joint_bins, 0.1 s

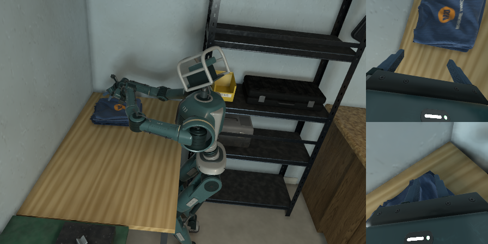R joints 56 36 -23 43 29 -45 -166, 713 -537 917, 72 -28 -64, -38 -93 -2, 36. L joints 90 -9 -82 66 66 -64 -10, 543 -213 1043, 45 -44 -78, -89 -14 -44, 108. Torso joints 392. Base. Camera 136 1404 2025, -1 -83 -55, -99 -5 9

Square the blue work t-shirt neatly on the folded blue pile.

128 128 128 130 128 126 129 83 127 129 128 129 128 128 128 249 128 128 128 128
